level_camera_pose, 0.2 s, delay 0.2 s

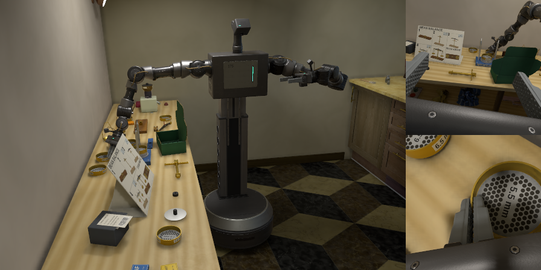R -577 810 1880, -34 78 -52, -84 0 54, 4. L 435 386 1857, -99 7 -16, -15 13 98, 110. Base. Camera 1637, -1 35 94, 100 3 0
R356703720466578448416500554004 L609597714401507484485513598110 B500500500

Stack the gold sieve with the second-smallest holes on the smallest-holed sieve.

R356698720466578448416500554000
